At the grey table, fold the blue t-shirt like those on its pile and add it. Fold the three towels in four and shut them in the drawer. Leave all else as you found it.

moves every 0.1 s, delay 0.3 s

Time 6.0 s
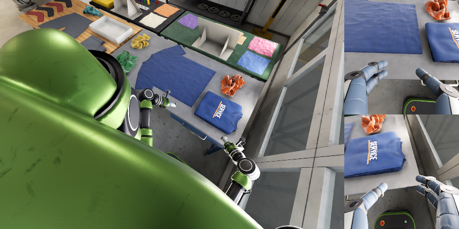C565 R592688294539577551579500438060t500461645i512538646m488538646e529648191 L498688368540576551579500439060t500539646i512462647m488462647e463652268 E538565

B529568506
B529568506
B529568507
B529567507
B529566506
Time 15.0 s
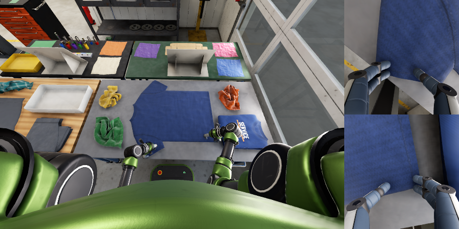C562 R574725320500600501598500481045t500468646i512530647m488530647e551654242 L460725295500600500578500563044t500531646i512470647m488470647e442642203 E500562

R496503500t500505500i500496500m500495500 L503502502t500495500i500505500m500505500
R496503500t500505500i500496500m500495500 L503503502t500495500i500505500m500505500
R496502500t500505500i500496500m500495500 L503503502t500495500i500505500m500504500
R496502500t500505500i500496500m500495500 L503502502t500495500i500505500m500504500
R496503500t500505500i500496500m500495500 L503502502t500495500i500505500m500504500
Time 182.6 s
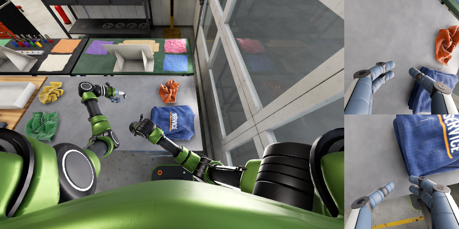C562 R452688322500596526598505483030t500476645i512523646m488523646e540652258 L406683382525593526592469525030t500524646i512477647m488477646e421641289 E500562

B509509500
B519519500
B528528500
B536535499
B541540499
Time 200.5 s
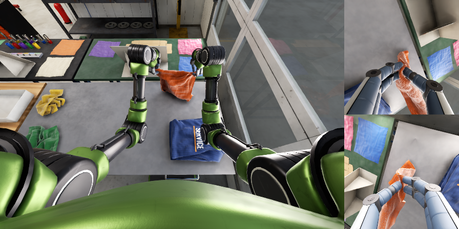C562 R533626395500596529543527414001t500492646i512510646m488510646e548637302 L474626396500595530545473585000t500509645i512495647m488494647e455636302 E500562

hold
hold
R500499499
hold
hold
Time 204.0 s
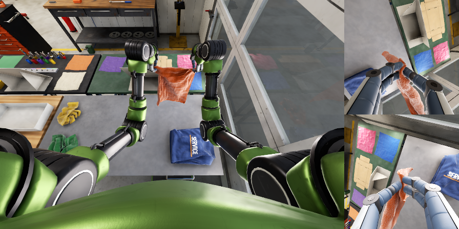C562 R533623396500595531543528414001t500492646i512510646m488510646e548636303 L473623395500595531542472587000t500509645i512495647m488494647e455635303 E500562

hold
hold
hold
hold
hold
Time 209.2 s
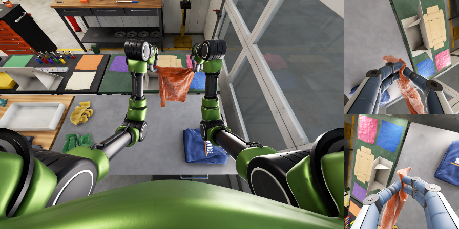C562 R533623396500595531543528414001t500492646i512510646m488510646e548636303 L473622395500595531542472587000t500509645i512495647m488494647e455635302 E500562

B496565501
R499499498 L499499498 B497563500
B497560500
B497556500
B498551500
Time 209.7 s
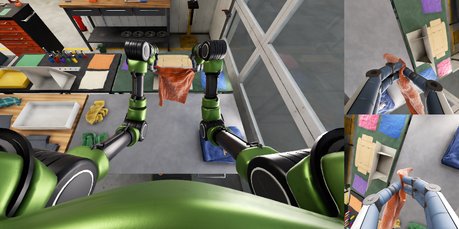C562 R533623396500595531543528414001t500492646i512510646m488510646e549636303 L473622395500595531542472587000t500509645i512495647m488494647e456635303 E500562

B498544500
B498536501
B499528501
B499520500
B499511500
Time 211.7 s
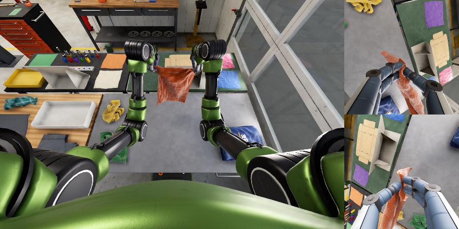C562 R533623396500595531543528414001t500492646i512510646m488510646e548636303 L473622395500595531542472587000t500509645i512495647m488494647e455635302 E500562

L494502499
L493502499500499499500
L493502499500499499500
L493502499
L493502499500499500500
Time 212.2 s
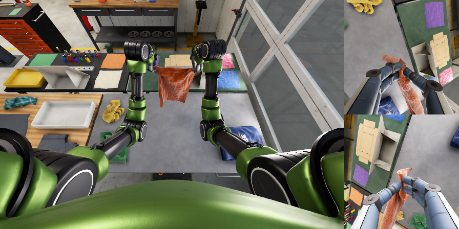C562 R533623396500595531543528414001t500492646i512510646m488510646e548636303 L471623395500595531541472587000t500509645i512495647m488494647e454636302 E500562

L493502498501498500500
L493502498
L493502499
L493502499500499499500
L493502499
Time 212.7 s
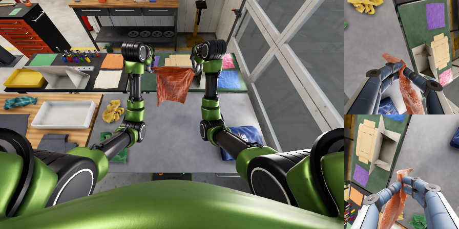C562 R533623396500595531543528414001t500492646i512510646m488510646e548636303 L468625395500595531539472588000t500509645i512495647m488494647e453637301 E500562

L493503499
L493503499500499500500
L493503499500498500500
R500499498 L501498498500500500500
hold
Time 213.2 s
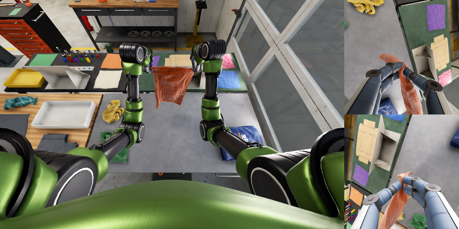C562 R532623396500595531543528414001t500492646i512510646m488510646e548636303 L466626396500595531538471588000t500509645i512495647m488494646e451637300 E500562

hold
hold
R501499499
hold
hold
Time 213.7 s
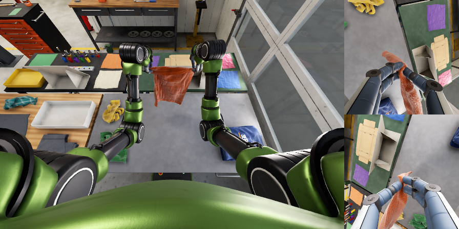C562 R532623396500595531543528414001t500492646i512510646m488510646e548636303 L466626396500595531538471588000t500509645i512495647m488494646e452637300 E500562

hold
hold
hold
hold
hold
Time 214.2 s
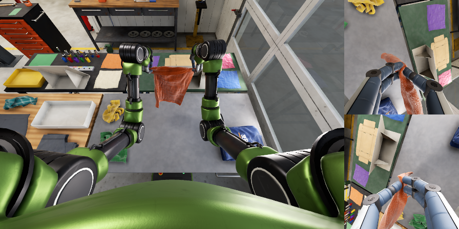C562 R532623396500595531543528414001t500492646i512510646m488510646e548636303 L466626395500595531538471588000t500509645i512495647m488494646e452637300 E500562

hold
hold
hold
hold
hold
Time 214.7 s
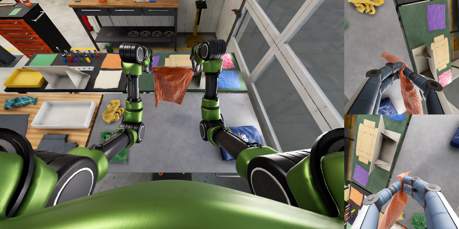C562 R532623396500595531543528414001t500492646i512510646m488510646e548636303 L466626395500595531538471588000t500509645i512495647m488494646e452637300 E500562

hold
hold
hold
hold
hold
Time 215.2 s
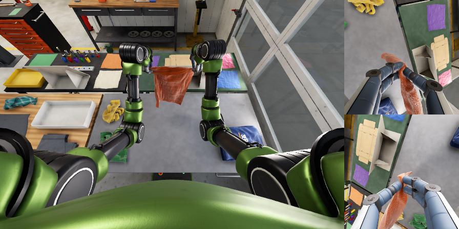C562 R532623396500595531543528414001t500492646i512510646m488510646e548636303 L466626395500595531538471588000t500509645i512495647m488494646e452637300 E500562

hold
hold
hold
hold
hold
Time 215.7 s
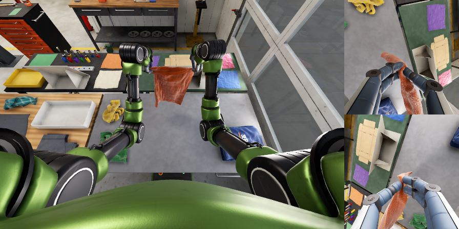C562 R532623396500595531543528414001t500492646i512510646m488510646e548636303 L466626395500595531538471588000t500509645i512495647m488494646e452637300 E500562

hold
hold
hold
hold
hold
hold
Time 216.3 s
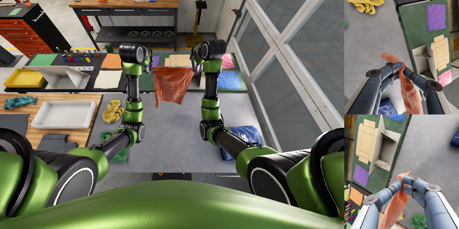C562 R532623396500595531543528414001t500492646i512510646m488510646e548636303 L466626395500595531538471588000t500509645i512495647m488494646e452637300 E500562

hold
R500501492499500500500 L500503492499499500500
R500504484 L500507484
R500508473497500500500 L501513473497500501500
R500510465496501500500 L501517465496501501500
R499512459495501500500 L501521460495501500500
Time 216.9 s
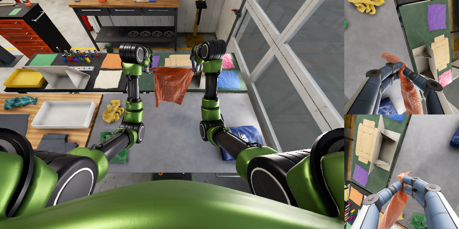C562 R532623394500595530543527414001t500492646i512510646m488510646e548636302 L466627394500595530537472588000t500509645i512495647m488494646e452638299 E500562

R499513458495501501500 L501522459495501500500
R499513458495501501500 L502523459495501500500
R499513459495501500500 L502523459495501501500
R499514459494500500500 L502523459494501501500
R499514458494500500500 L501522459494501500500
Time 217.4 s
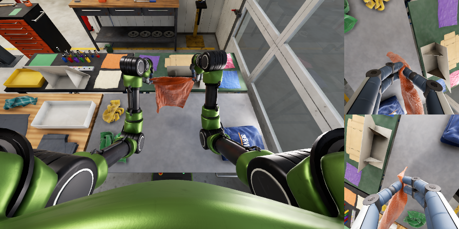C562 R532629379500597524542522412001t500492646i512510646m488510647e548643293 L467635379500597524539478589000t500509644i512495647m488494646e451645287 E500562

R500515458493500500500 L501522459493501500500
R500515458493500500500 L501521458493501500500t500476487
R500516458492499500500 L501521458492502500500
R499516458491498500500 L500521458491502500500
R499517458491498500500 L500521458491502500500
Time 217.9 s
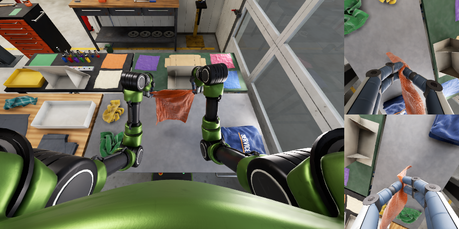C562 R532635361500599516541514410001t500492646i512510646m488510647e549648281 L467645361500599516540486590000t500509644i512494647m488494647e450650273 E500562

R499517458491498500500 L500520458491502500500
R500517458491498500500 L500520458491502500500
R500516459491498500500 L500520460491502500500
R500514465492498500500 L500517465492502500500
R500512473494498500500 L500514473494501500500
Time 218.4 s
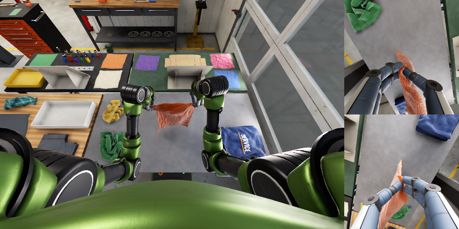C562 R532643344500600503544503410001t500492646i512510646m488510647e551652270 L468654344500600503543497590000t500509644i512494647m488494647e447653260 E500562

R500511488496499500500 L500512487
R500512502497500500500 L500513501497500500500
R500517515 L500517513
R500521523498501500500 L500521521498499500500
R500524527498501500500 L500524524498499501500
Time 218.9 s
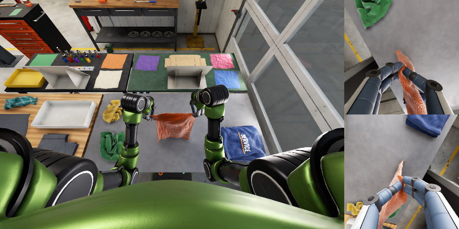C562 R531648335500600495545496411001t500493646i512510647m488510647e552653263 L468661335500600495544504590000t500509644i512494647m488494647e446654253 E500562

R500524528498501500500 L500525525498498500500
R500523529498501500500 L499523525498499500500
R501521530498501500500 L499520527498499500500
R501520531498501500500 L499518528498499500500
R501519532498501500500 L500518529498499500500
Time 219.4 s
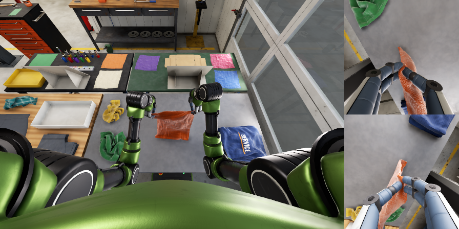C562 R531658346500600491544492411001t500493646i512510647m488511647e552652266 L468671344500600491543508590000t500509644i512494647m488494647e447654258 E500562

R500519533498501499500 L500517529498499500500
R500518533498501499500 L500517529498499500500
R500518533498502500500 L500516529498499500500
R500518532498502500500 L500517528498499500500
R500518533498501500500 L500517528498499500500
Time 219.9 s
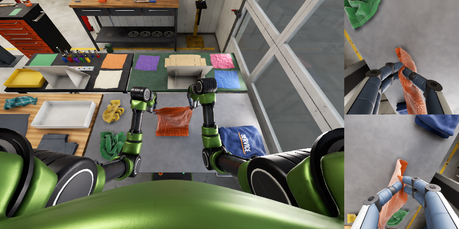C562 R531667360500599487543488410001t500493645i512510647m488511647e551650276 L468679357500599487542512590000t500509644i512494647m488494647e448652268 E500562

R501517532498501500500 L499516527498499501500
R501514527 L499513524498499501500
R501511521499501500500 L499510519
R500506512 L500506511500499500500
hold
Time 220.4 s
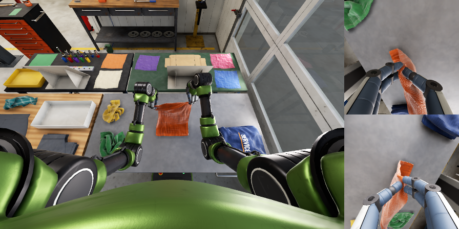C562 R531675374500599483541485410001t500493645i512510647m488511647e550646286 L467686369500599483540515590000t500509644i512494647m488494647e449649278 E500562

hold
hold
L500499498500500500500
L500499499
hold
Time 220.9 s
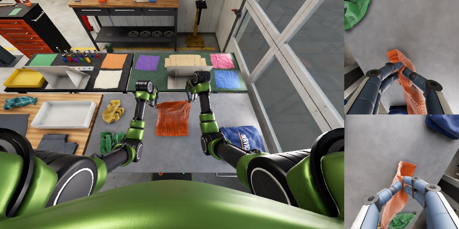C562 R531676377500598483541484410001t500493645i512510647m488511647e550645289 L467688372500599483540516591000t500509644i512494647m488494647e449648281 E500562

hold
hold
hold
hold
hold
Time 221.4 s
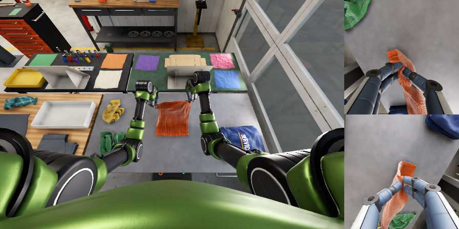C562 R531676377500599483541484410001t500493645i512510647m488511647e550645288 L467688372500599483540516590000t500509644i512494647m488494647e449648281 E500562

hold
hold
hold
hold
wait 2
R500501499 L500501499
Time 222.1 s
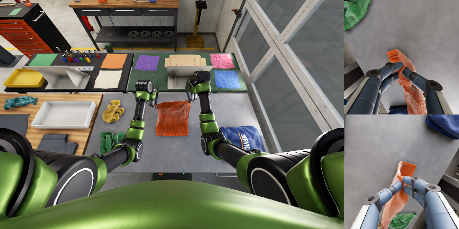C562 R531676377500599483541484410001t500493645i512510647m488511647e550645289 L467687372500599483540516590000t500509644i512494647m488494647e449648281 E500562

R501507499e500507502 L500507499e500507502
R501517499e500516502 L500517499e500516502
R500526499e500524501 L500526499e500524501
R500531499e500527500 L500531499e500527501
R500530499e500527501 L499530499e500527501
R500528498e500527501 L499529499e500527501
R500526498e500526502 L499526498e500526502
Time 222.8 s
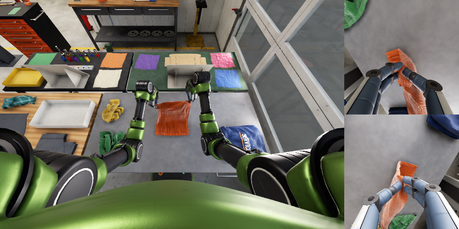C562 R531677377500599483541484410001t500493645i512510647m488511647e550646288 L467688372500599483540516590000t500509644i512494647m488494647e449649281 E500562

R500524498e500525502 L500524498e500526502
R500518499e500524504 L500517498e500524503
L500509499
hold
hold
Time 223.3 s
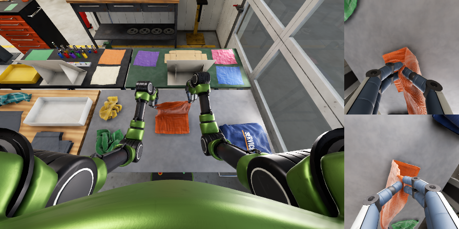C562 R531678377500598483541484410001t500493645i512510647m488511647e550646288 L467689372500599483540516590000t500509644i512494647m488494647e449649281 E500562

hold
hold
hold
L500501500
R501503503 L500503504
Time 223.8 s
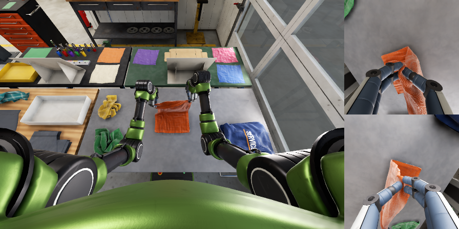C562 R531676377500599483541484410001t500493645i512510647m488511647e550645289 L467687372500599483540516590000t500509644i512494647m488494647e449648281 E500562

R501506508 L500507509
R501511515501501500500 L500512517501499500500
R501515521 L501516523
R501517524 L501518527
R501518525501501500500 L501519528501499500500
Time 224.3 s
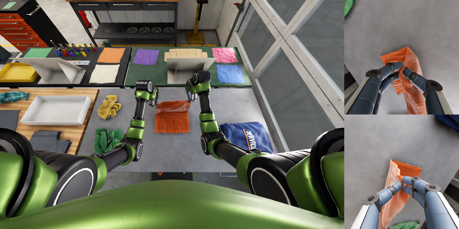C562 R532678379500599483541484410001t500493645i512510647m488511647e550644290 L467689374500599483540516590000t500509644i512494647m488494647e450647284 E500562

R501518525502501500500 L501519528502499500500
R501518525 L501519527
R501518524502501499500 L501519527502499500500
R501518523502501499500 L500519526502499500500
R501518514504501500500 L500518520504499500500
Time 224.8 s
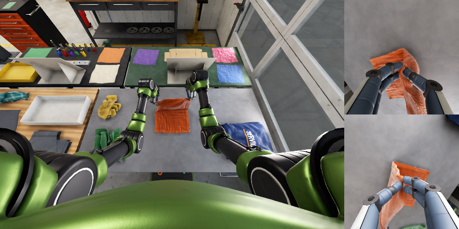C562 R532685389500599484539485409001t500493645i512510647m488511647e549640297 L468697385500599484538515591000t500509644i512494647m488494647e451642293 E500562

R501518503507501500500 L500517510507499500500
R501515487509501500500 L501514495509500500500
R501512473511501500500 L500509483511500500500
R500508465511500500500 L500506475512500500500
R500508462511500500500 L499505473512500500500
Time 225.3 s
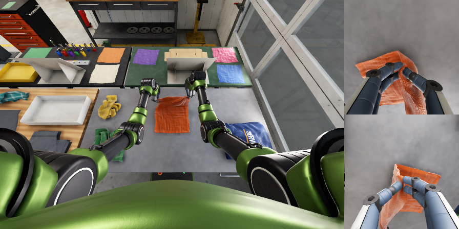C562 R532694396500599489538490408001t500493645i512510647m488511647e549639297 L468705394500599489537510592000t500509644i512494647m488494647e451639296 E500562

R500508463511500500500 L500505473511500500500
R500510464511500500500 L500506475511500500500
R500511465510500500500 L500507475509500500500
R500513466508500500500 L500508476508500500500
R500516468506500500500 L500510477506500500500
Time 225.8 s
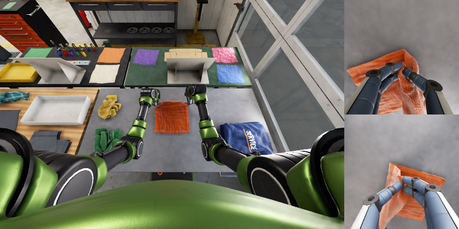C562 R532698383500600505538505407001t500493645i512510647m488510647e551650276 L468708386500600505537495593000t500509644i512494647m488494647e449649279 E500562

R500520470 L500513478
R500522471502500500500 L500514479502500500500
R500523472 L499515480
R500523472501500500500 L499514480502500500500
R500523472501500500500 L500514480
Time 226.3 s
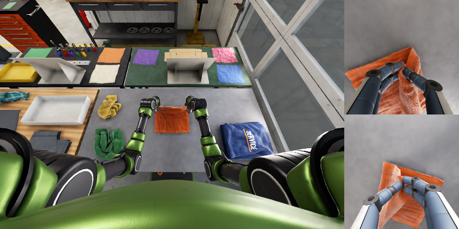C562 R532704370500599515538514408000t500493646i512510646m488510647e553654259 L468713377500599515537486592000t500509644i512494647m488494647e448652266 E500562

R500523473 L500515480
R500524474499500500500 L500515482499500500500
R500526476497500500500 L500517483496500500500
R500527479494500500500 L500517486494500500500
R499524483494500500500 L500515489494500500500
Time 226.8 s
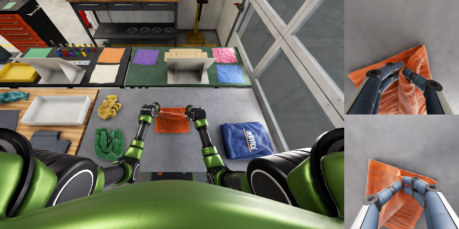C562 R532714359500599516538515409000t500493646i512510646m488510647e555654248 L468719369500599517537485591000t500509644i512494647m488494647e447654258 E500562

R500519487495500500500 L500511492495500500500
R500511492 L500506494
R500505495
hold
hold
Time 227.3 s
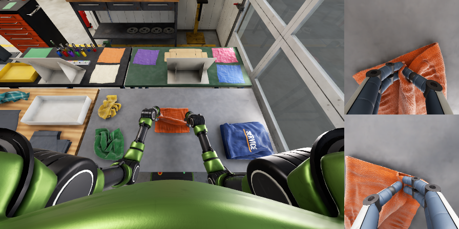C562 R532724351500600509538509408000t500493645i512510646m488510647e556654246 L468725363500600509538491592000t500509644i512494647m488494647e447653258 E500562

hold
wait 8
R500500497499500500500 L500501497499499499500
R500502495498501500500 L500502495498498499500
R500503492497501500500 L500503491497497500500
R501505490496502500500 L499504489496497500500
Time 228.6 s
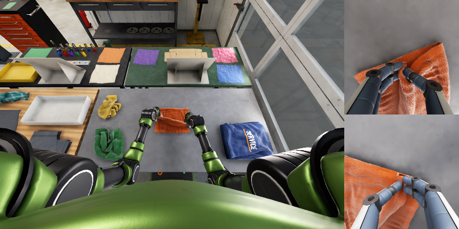C562 R532725351500600509538508408000t500493645i512510646m488510647e556654246 L468726363500600509538492592000t500509644i512494647m488494647e447654258 E500562

R501506488495502500500 L499504487496496500500
R501506488495502500500 L499504487495496500500
R500505489496501500500 L500504488496497500500
R500504492497501500500 L500503491497497500500
L500502494
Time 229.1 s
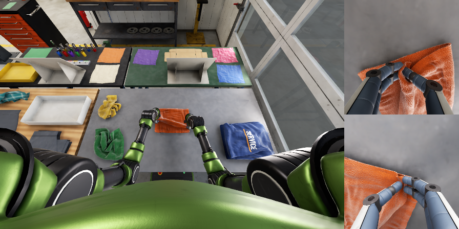C562 R532727347500600503536503407000t500493645i512510646m488510647e556654246 L468727359500600504533496594000t500509644i512494647m488494647e447654257 E500562

R500501497 L499501497499499500500
L499500498
hold
hold
hold
